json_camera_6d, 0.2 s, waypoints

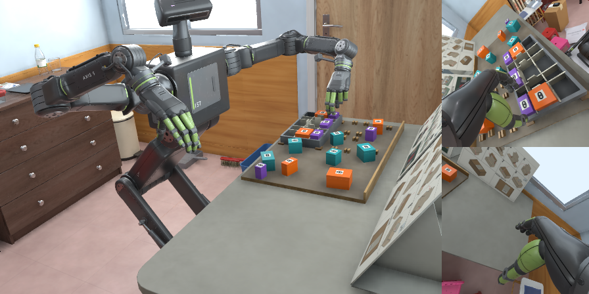R -104 -16 1051, 10 91 41, 79 18 -58, 96, tips 15 -12 123, 21 106 124, 4 106 125, -13 107 122, -28 104 102. L 422 -144 1627, 11 91 40, 49 -40 77, 57, tips 15 -11 124, 24 -83 125, 7 -83 125, -10 -41 60, -22 -40 54. Camera 658, -10 -91 -41
{"right": {"position": [-0.104, -0.016, 1.051], "rotation": [0.601, -0.383, 0.702, 0.794, 0.178, -0.582], "gripper": 0.096, "thumb": [0.015, -0.012, 0.123], "index": [0.021, 0.106, 0.124], "middle": [0.004, 0.106, 0.125], "ring": [-0.013, 0.107, 0.122], "little": [-0.028, 0.104, 0.102]}, "left": {"position": [0.422, -0.144, 1.627], "rotation": [-0.863, -0.111, 0.493, 0.493, -0.403, 0.771], "gripper": 0.057, "thumb": [0.015, -0.011, 0.124], "index": [0.024, -0.083, 0.125], "middle": [0.007, -0.083, 0.125], "ring": [-0.010, -0.041, 0.060], "little": [-0.022, -0.040, 0.054]}}

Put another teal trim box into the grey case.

{"right": {"position": [-0.104, -0.016, 1.051], "rotation": [0.600, -0.384, 0.702, 0.794, 0.178, -0.581], "gripper": 0.096, "thumb": [0.015, -0.012, 0.123], "index": [0.021, 0.106, 0.124], "middle": [0.004, 0.106, 0.125], "ring": [-0.013, 0.107, 0.122], "little": [-0.028, 0.104, 0.102]}, "left": {"position": [0.425, -0.140, 1.585], "rotation": [-0.903, -0.074, 0.422, 0.413, -0.413, 0.812], "gripper": 0.066, "thumb": [0.015, -0.006, 0.124], "index": [0.024, -0.087, 0.125], "middle": [0.007, -0.087, 0.125], "ring": [-0.010, -0.041, 0.062], "little": [-0.022, -0.039, 0.056]}}
